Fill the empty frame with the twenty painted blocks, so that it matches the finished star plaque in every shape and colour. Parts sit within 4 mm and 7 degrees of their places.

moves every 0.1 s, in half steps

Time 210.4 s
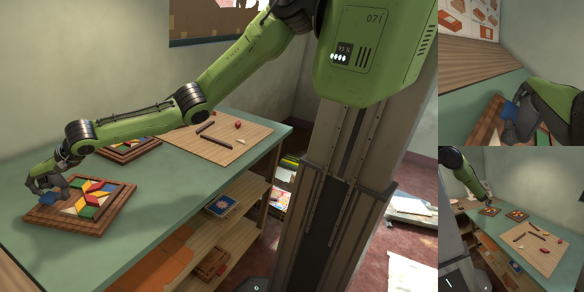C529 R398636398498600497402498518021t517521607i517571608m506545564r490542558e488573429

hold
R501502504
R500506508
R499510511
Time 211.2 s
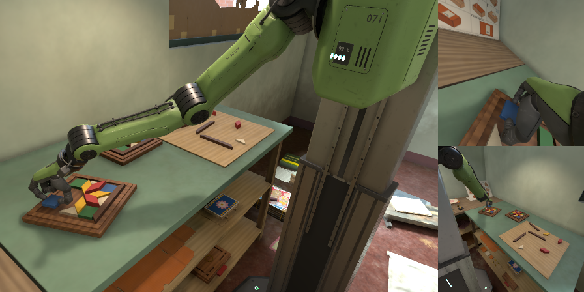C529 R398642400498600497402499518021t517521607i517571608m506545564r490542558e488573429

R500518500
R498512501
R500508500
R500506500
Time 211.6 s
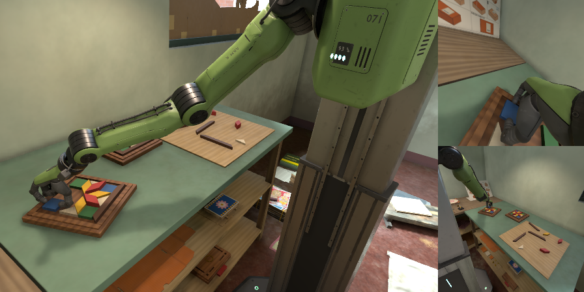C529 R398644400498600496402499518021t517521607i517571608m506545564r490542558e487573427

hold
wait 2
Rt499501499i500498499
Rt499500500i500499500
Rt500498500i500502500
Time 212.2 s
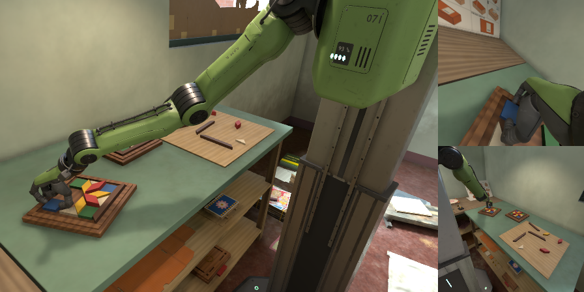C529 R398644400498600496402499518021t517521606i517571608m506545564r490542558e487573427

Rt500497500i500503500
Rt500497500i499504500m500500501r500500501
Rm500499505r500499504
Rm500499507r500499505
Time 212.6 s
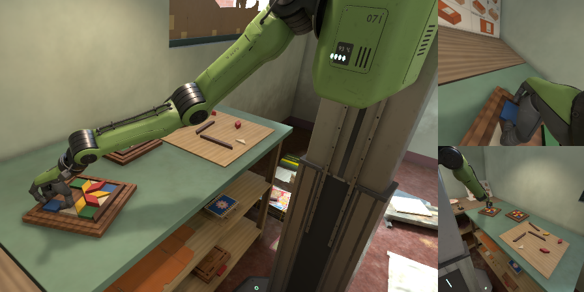C529 R398644400498600496402499518026t516518607i516575608m506544566r490542559e487573427

R500500500500500500500m500499507r500499505
R500498500m500500505r500499504
R500494500r500499503
R502488499m500500502
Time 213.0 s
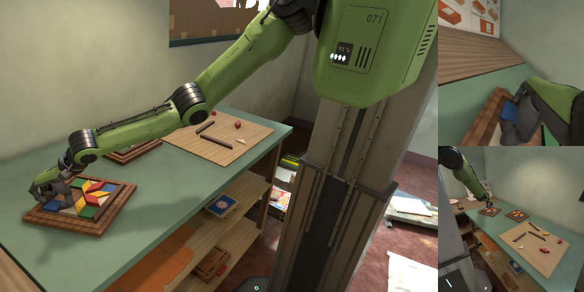C529 R398644400498600496402499518026t516518607i516575608m506544573r490540565e487573427

R502484499502500501500
R506476515503496510500
R519466542502488522500
R542470573504480528500
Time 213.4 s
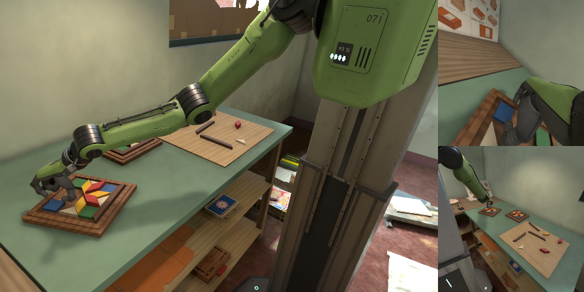C529 R399639403492600497401492515026t516518607i516575608m506543574r490540566e492575436

R567480595507472525500
R586492602508464521500
R595496604508456514500
R597500599506450505500
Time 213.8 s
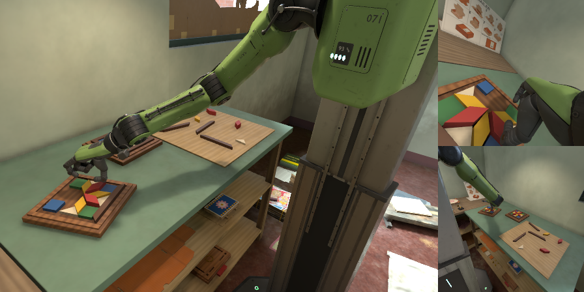C529 R414636424477597499403477490026t516518607i516575608m506543574r490540566e504570470

R599504596503444495500
R599506596501442483500
R599506596502442472500
R599506596504444463500
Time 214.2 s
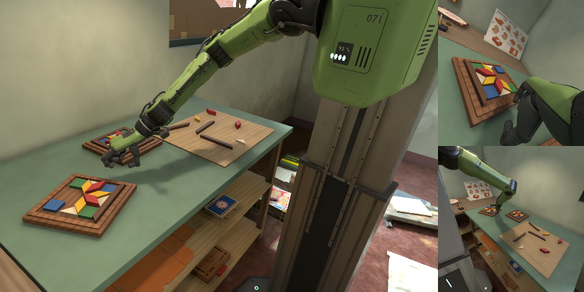C529 R431637441485599494411483457026t516518607i516575608m506543574r490540566e503544492

R601506596503446460500
R599504596499452461500
R599500598494458464500
R600496600486466473500
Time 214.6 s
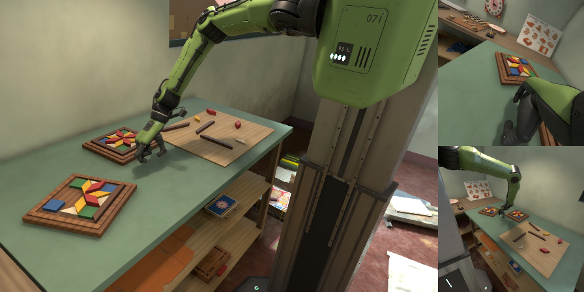C529 R456638462516598493433506426026t516518607i516575608m506543574r490540566e498528495

R603496603478474483500
R607496602474480495500
R610496599472486504500
R611496597476490511500
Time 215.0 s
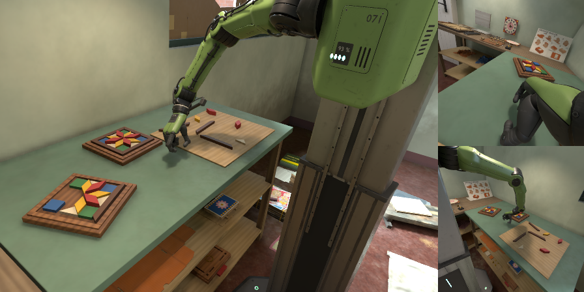C529 R477638482523595480446495416026t516518607i516575608m506543574r490540566e510533500

R613494594481492514500
R614492590486494517500
R615494587492498517500
R616496585499500519500
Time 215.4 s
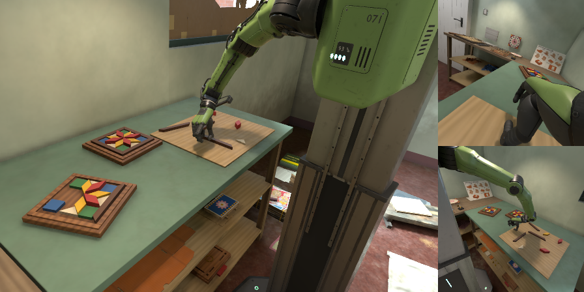C529 R500637501513595471450480415026t516518607i516575608m506543574r490540566e527540503

R618498584506502519500
R618498582513504517500
R617500579520504513500
R608502571524502510500
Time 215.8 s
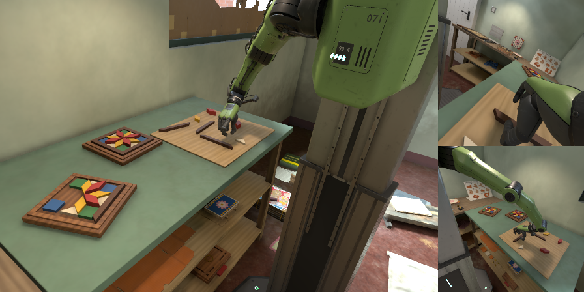C529 R524637518500597478451481415026t516518607i516575608m506543574r490540566e542545503

R590504557524502505500
R561506538520500503500
R531504520
R508502506504500499500
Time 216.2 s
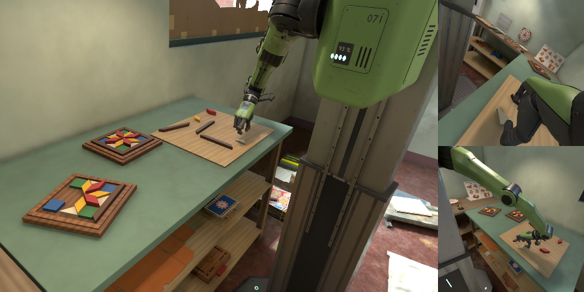C529 R537638527497599490451490413026t516518607i516575608m506543574r490540566e550546502

hold
hold
hold
R499510498504502499500t500503500i500497500
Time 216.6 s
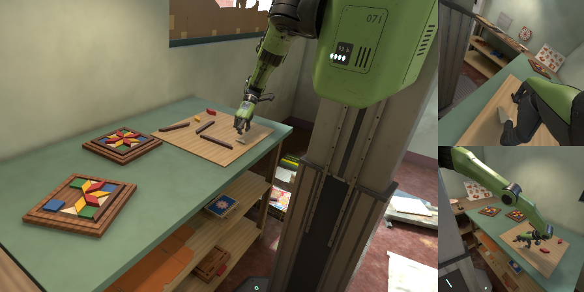C529 R537638528498600491451491413026t516518607i516575608m506543574r490540566e549545502

R499520496505504496500i500498499m500500499
R501530496507506496500i500498500m500501500
R501532498510506497500i500498499m500500499
R499532498510506499500i500499500m500500501
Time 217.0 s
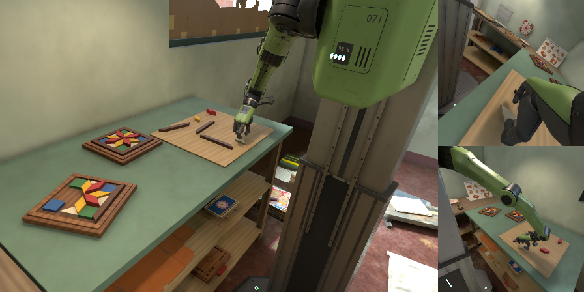C529 R537643527500600496448496415022t516521607i517572607m506544574r490540566e550546502

R499526498509504502500i500498500m500499500
R499518498i500501501
R500512500505500503500
R500508500i500501500
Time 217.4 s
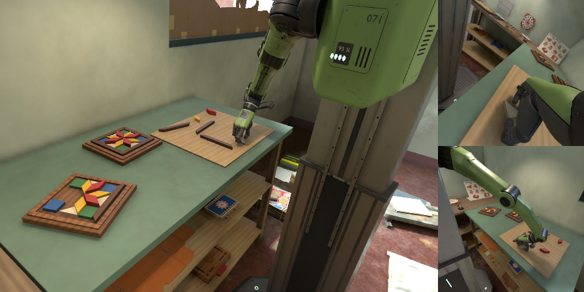C529 R537647527499600500446499416021t516521607i517572608m506543574r490540566e551548501

hold
hold
hold
Rt501505500i501495500
hold
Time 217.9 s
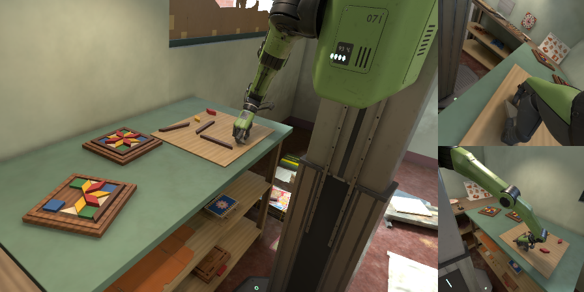C529 R537648527498600501447500415018t517523607i517570608m506543574r490540566e551548501

Ri501495500
Rt500502500i500495500
Ri500495500
Rt500502500i500495500
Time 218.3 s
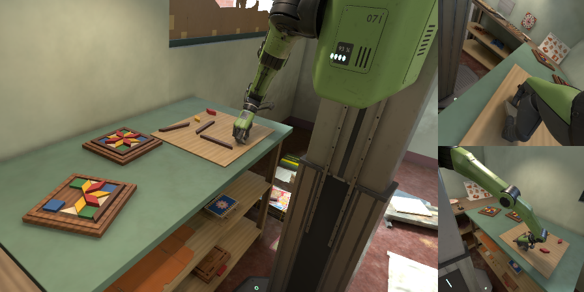C529 R537648527498600501447500415012t517526607i518564608m506543574r490540566e551548501

Rt500499500i500499500
Rt500501499i500499499m500501499r500501499
Rm500500497r500500498
Rt501503499i501497499r500500497
Rm500500497r500500497
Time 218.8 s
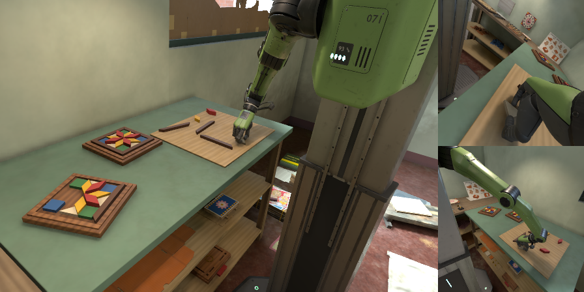C529 R537648527498600501447500415012t517526607i518564608m506543571r490540564e551548501

hold
Rt500502499m500501498r500501498
R500498500i500496499
R500494500498500499500
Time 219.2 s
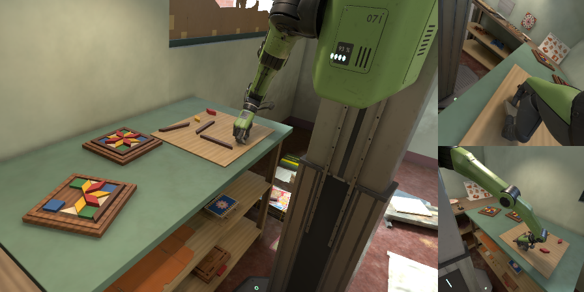C529 R537647527498600501447500415012t518527607i518565608m506544569r490541561e551548501

R500488500
R500480500495500497500
R501472502491498498500
R501466502490496501500
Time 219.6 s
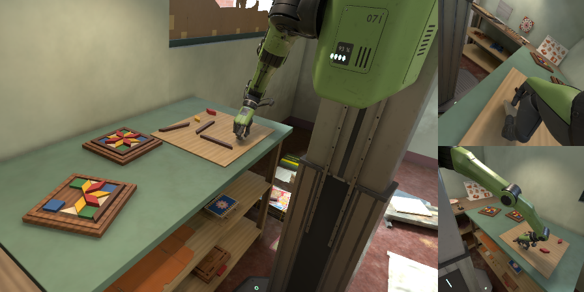C529 R537643527500600496447497415012t518527607i517565608m506544569r490541561e550546502

R501462504488492503500
R501460504489492505500
R501468504493494504500
R501484502
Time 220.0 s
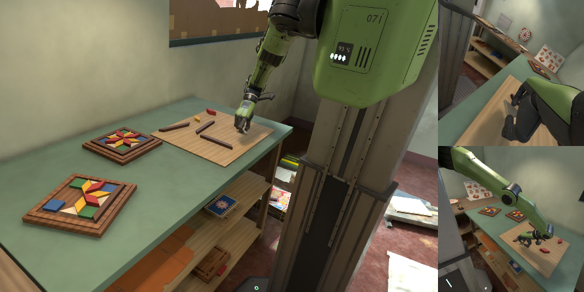C529 R537636528497599490452490413012t518527607i517565608m506544569r490541561e549545502

hold
R499500498500500500500
R499500498
B500500495
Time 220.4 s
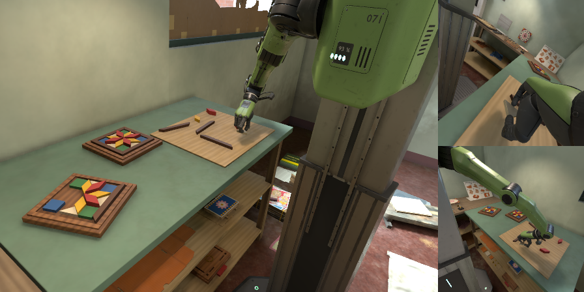C529 R537636528497599490452490413012t518527607i517565608m506544569r490541561e549545502

B500500482
R502500501 B500500462
B500500446
R505500502 B500500440
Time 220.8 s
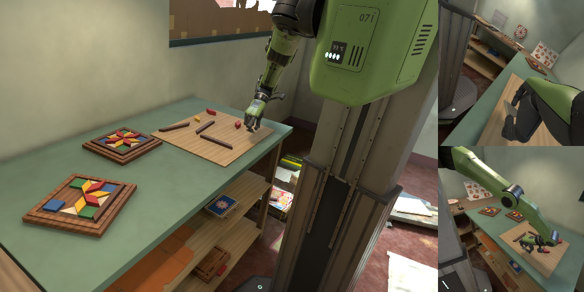C529 R551636533496599490442490419012t518527607i517565608m506544569r490541561e558545505

B500500444
B500500456
B500500475
R496500497
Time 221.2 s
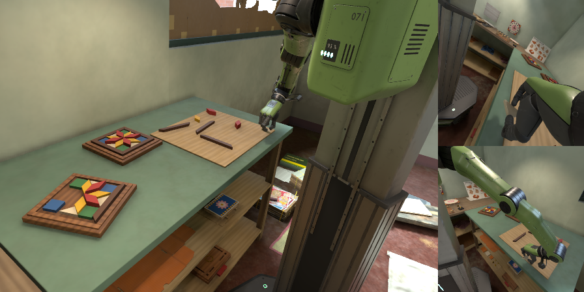C529 R565636536495599491434490426012t518527607i517565608m506544569r490541561e571545508

hold
Rt499501499i501496498
R500498500
hold
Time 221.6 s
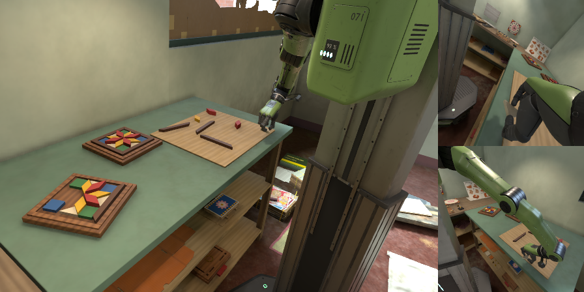C529 R564636536495599491434490425012t517527607i518564608m506544569r490541561e570545508

hold
R496500497498500501500
R471498484490498503500
R442496468481496506500
R410496449474490507500
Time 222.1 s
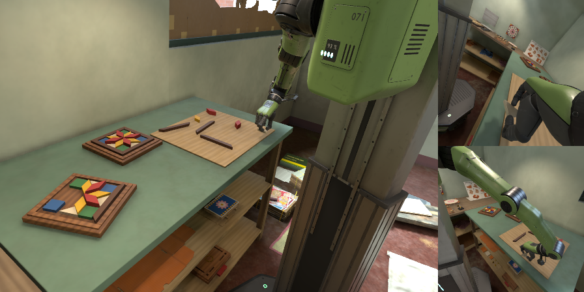C529 R559636533493599484435484426012t517527607i518564608m506544569r490541561e568545509

R389498435472486506500
R380498426474484503500
R379498425478486498500
R381498424484484495500
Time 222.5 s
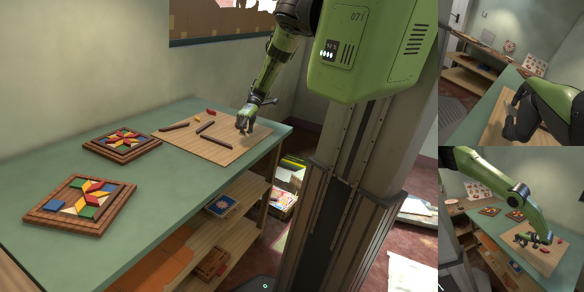C529 R535635518494594467443469424012t517527607i518564608m506544569r490541561e557542512

R381500419490484494500
R382500417496486493500
R381500417502486492500
R383500416509488491500
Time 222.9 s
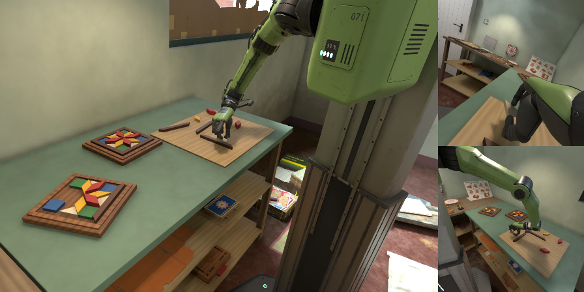C529 R511635501503593463450469419012t517527607i518564608m506544569r490541561e543537515

R384500413516492491500
R386502412519498494500
R388502411520504498500
R389504410521514505500
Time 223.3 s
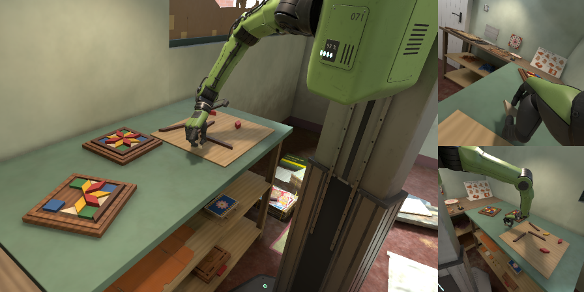C529 R488635483509596475451482415012t517527607i518564608m506544569r490541561e526531513

R389504410520524512500
R390502412515536519500
R390500412509546525500
R394498414503554530500
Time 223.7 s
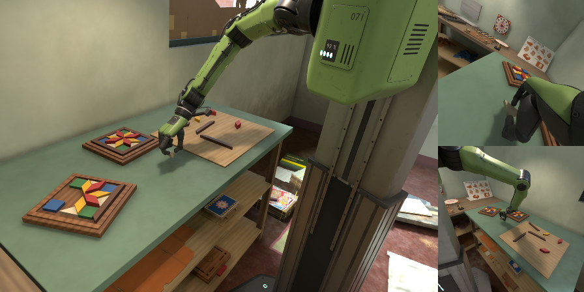C529 R465635465494599485434485426012t517527607i518564608m506544569r490541561e522535511

R394498414501558531500
R391500414499562528500
R388502411500562521500
R385506410500560509500
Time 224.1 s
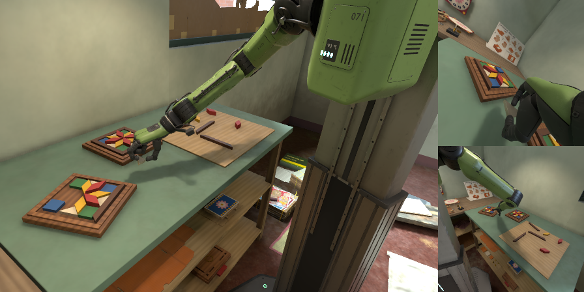C529 R442634449471596493414471458012t517527607i518564608m506544569r490541561e529560500

R381506408501558497500
R378506407500550487500
R379502409497540481500
R383502411495532478500
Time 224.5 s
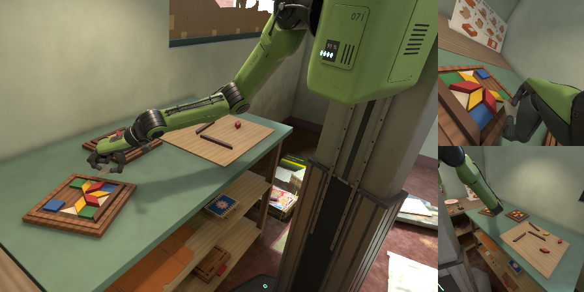C529 R419636431477597502403477491012t517527607i518564608m506544569r490541561e518581467

R389502413494524476500
R409504425495518473500
R432504439496514475500
R464502463498508483500
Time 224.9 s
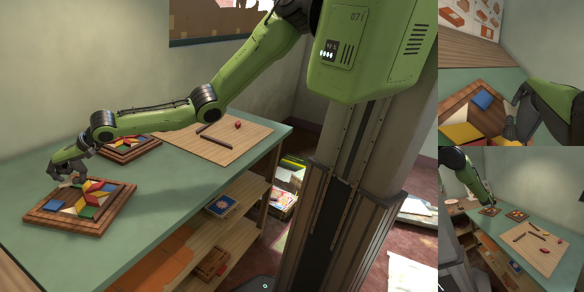C529 R400636415495600500400495506012t517527607i518564608m506544569r490541561e495575439

R488500486500502491500
hold
hold
hold
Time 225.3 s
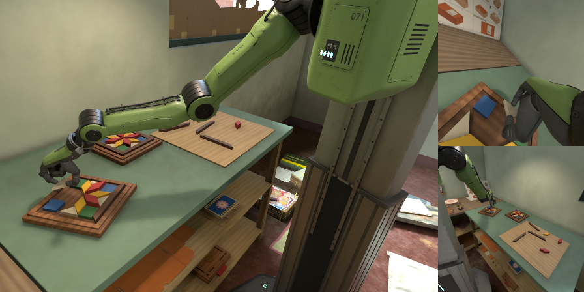C529 R399636413499600501400499507012t517527607i518564608m506544569r490541561e492573435

hold
R500508500
R501516502
R501524502
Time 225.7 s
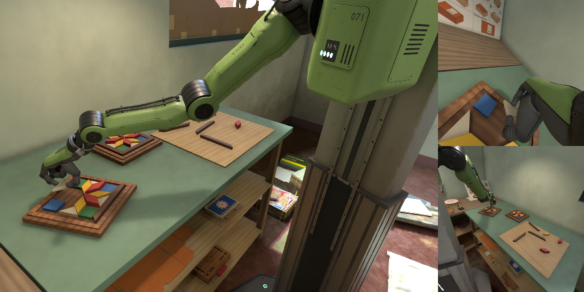C529 R399638413499600500400499507012t517527607i518564608m506544569r490541561e492572435

R500524500498498501500
R499524498
R500520500
R500514500499500498500
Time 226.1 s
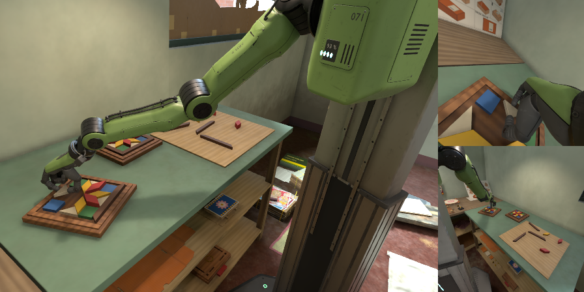C529 R399642413499600500400499507012t517527607i518564608m506544569r490541561e491571433

R500510500
hold
R500502500
hold
hold
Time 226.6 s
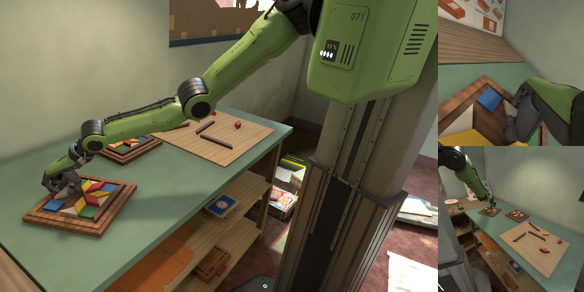C529 R399644413500600499400500507012t517527607i518564608m506544569r490541561e490571432

Ri500498499
Rt501500500i500499500
Rt500498500i500502500
Rt500497500i500503500
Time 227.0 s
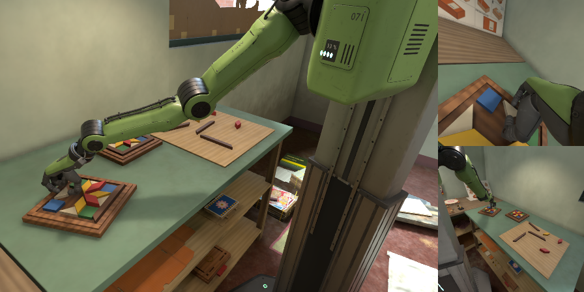C529 R399644413500600499400500507014t517526607i518565608m506544569r490541561e490571432

Rt499497500i499505500m500500501r500500501
Rt499499500m500500503r500499503
Rm500499504r500499504
Rt500501499m500500504
